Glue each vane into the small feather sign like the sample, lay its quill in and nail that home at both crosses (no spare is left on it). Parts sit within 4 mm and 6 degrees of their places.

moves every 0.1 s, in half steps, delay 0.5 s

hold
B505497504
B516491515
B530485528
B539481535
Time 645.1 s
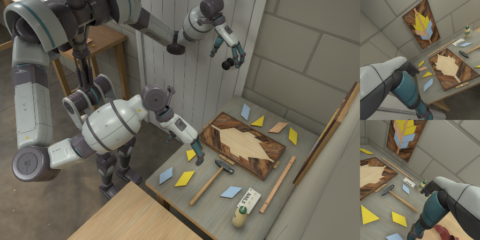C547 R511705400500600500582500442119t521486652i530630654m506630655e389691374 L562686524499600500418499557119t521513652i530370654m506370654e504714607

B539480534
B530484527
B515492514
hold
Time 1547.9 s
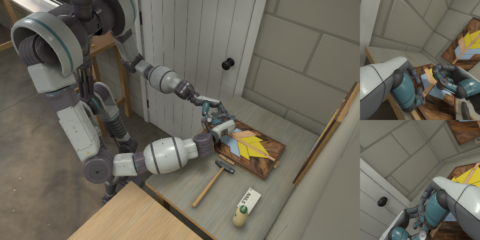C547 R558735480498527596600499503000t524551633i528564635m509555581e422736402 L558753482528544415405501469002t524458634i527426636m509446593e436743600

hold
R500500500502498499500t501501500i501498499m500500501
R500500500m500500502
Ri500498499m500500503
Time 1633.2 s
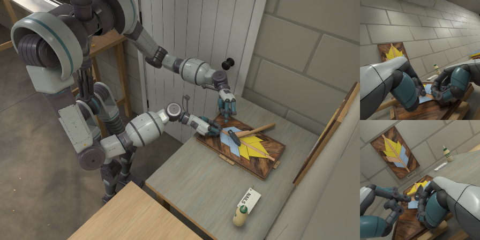C547 R560754474588539526531492405000t524550633i528564636m509555585e407750427 L567744477501567426472572564000t530446600i526440654m508446593e473734601

Rt500503499m500500497 L492498502504496505500
L483498507509492510500
Rm500500498 L478496509512490511500
L476498509512490513500
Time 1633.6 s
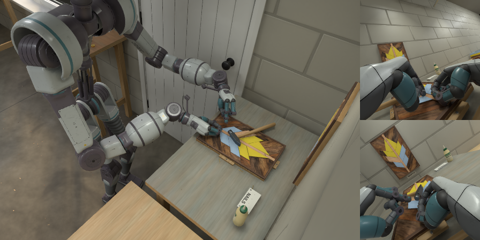C547 R560754474588539526531492405000t524550633i528564636m509555585e407750426 L567745477501567426472572564000t530446600i526440654m508446593e473734601

L481500508509492510500
L488504503506494507500
L493508498
L494512495501500502500
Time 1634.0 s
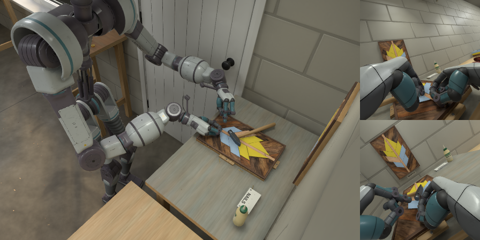C547 R560754474588539526531492405000t524551633i528564636m509555582e407750426 L564744479500571429465566566000t530446600i526440654m508446593e473730608

L496514495
L499512496
L499508498
hold
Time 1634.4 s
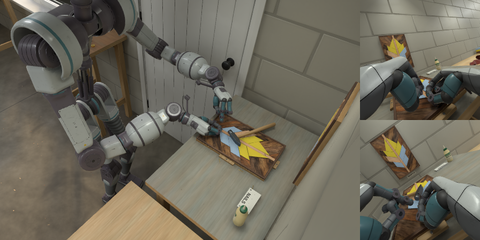C547 R560754474588539526531492405000t524551633i528565636m509555581e407750426 L561745480499574433458561568000t530446600i526440654m508446593e474727613

hold
hold
L499502498
L499506498
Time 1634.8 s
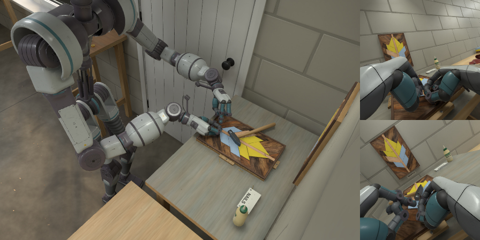C547 R560754474588539526531492405000t524551633i528565636m509555581e407750427 L560747479499574433458560568000t530446600i526440654m508446593e473728612

L499506498
L499506498
L499506498
L499504498
L499504498
hold
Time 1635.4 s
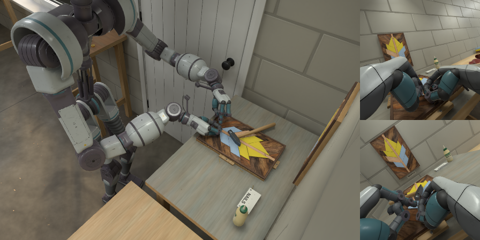C547 R560754474588539526531492405000t524551633i528565636m509555581e407750427 L560748479499574433458560568000t530446600i526440654m508446593e473728612

L499506496
hold
hold
hold
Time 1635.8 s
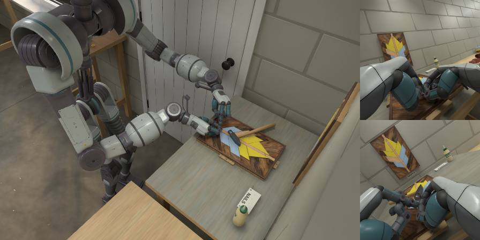C547 R560754474588539526531492405000t524551633i528565636m509555581e407750426 L560749478499574433458561568000t530446600i526440654m508446593e473728611

Rt500501499i500498499
Rt499500500i500499500
Rt500499500i500501500 Li500501500
Li500502499
Rt500498500i500502500
Rt499497500 Li501503499
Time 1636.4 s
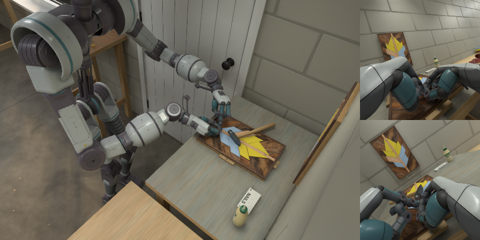C547 R560754474588539526531492405000t525551633i528565636m509555581e407750427 L560749478499574433458561567000t530446600i526440654m508446593e472729611

Rt499493500i499506500m500500501
Rt498488501i498511500m500501505
Rt498486501i498511499m500500507 Li500503499
Rt498489501i499505500m500500506
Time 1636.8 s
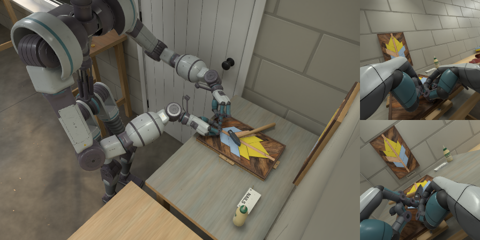C547 R560754474588539526531492405000t525551633i528566636m509555581e407750426 L560749478499574433458561567000t530445600i526440654m508446593e472729611

Rt499493500m499500507 Li499500500
Ri500499500m499501507 Li500498501
Rt499499500m499501507
Rt499500500m500500502
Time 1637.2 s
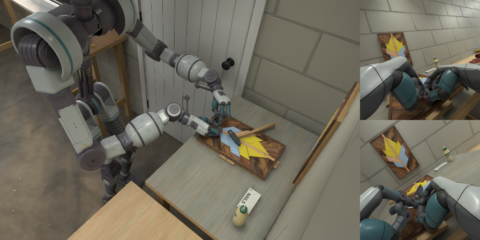C547 R560754474588539526532492405002t525542633i527574636m509555584e407750427 L560749478499574433458560568000t530445600i527442653m508446593e472729611

Rt499502500i500499500m500499499
hold
Rt499503499
Rt500503500
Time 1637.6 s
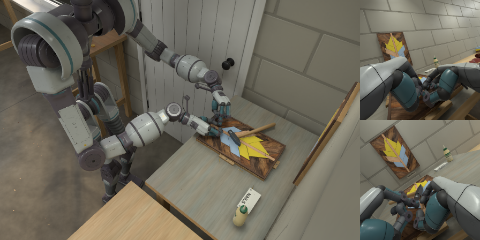C547 R560754474588539526531492405012t524534633i526577636m508555593e407750426 L560749478499574433458560568000t530446600i526440654m508446593e472729611

Rt500503500
Rt500503500
hold
Rt499502500
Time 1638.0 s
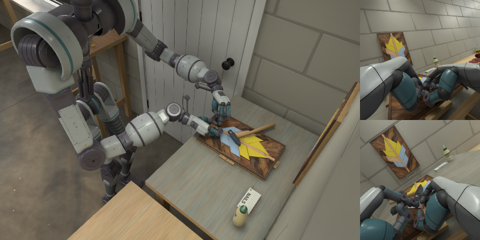C547 R560754474588539526531492405008t524536633i526576635m508554594e407750427 L560749478499574433458560568000t530446600i526440654m508446593e472729611

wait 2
R498502499 L499500498504500499500e509490508
R493502498t499500500 L499500498507500496500e515482514
R486500496 L499496496512500492500
R482500495 L494498493517500489500
R477498494 L493494492521500485500
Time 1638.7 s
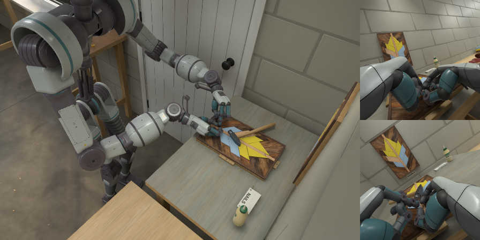C547 R560754474588539526531492405005t524540633i526576635m508554593e407750427 L560749478499574433458560568000t530446600i526440654m508446593e472729611

R472496492 L493494490525500484500
R470496490t500499500 L493494490525500484500
R468496491t501500500 L495494491521500485500
R471496492t501501500e477500486 L494498493516500489500
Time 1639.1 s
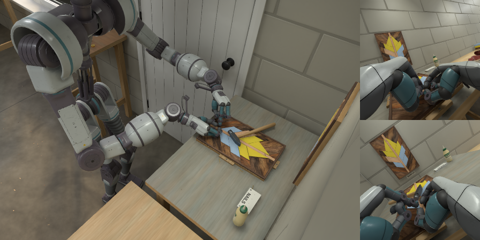C547 R559754473588539526531492405005t525540633i526576635m508554593e405750426 L560749477502579438460557572000t530446600i526440654m508446593e477724614

R477498494e481498487 L497498497510500493500
R486498496e489500493 L499500498505500496500
Re495500497
hold
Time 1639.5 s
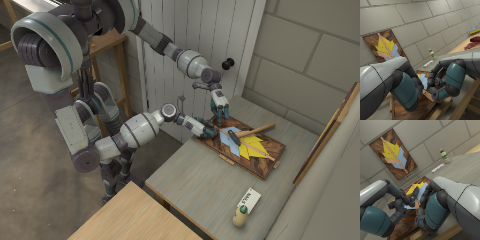C547 R553753472588539526531492405005t524539633i526576635m508554593e399750423 L559748476511587453466548581000t530446600i526440654m508446593e482721615

hold
hold
L500490500
L500480500
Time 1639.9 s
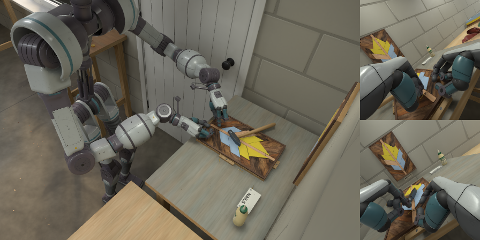C547 R548753470588539526531492405004t524540633i526576635m508554593e396750421 L558748475515590458468544584000t530446600i526440654m508446593e482722614

L501474502
L503474503
L510462512
L516454518
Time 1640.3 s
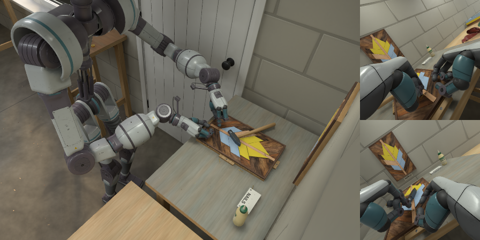C547 R548753470588539526531492405004t524540633i526576635m508554593e396750421 L558748475515590458468544584000t530446600i526440654m508446593e482722614

L516452520
L516460518
L510476512
hold
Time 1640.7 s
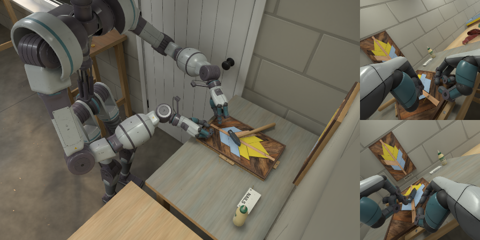C547 R548753470588539526531492405004t524540633i526576635m508554593e396750421 L559742476515590458468544584000t530446600i526440654m508446593e484719615

hold
hold
Li500499500
Lt508493504i498481504m500500507
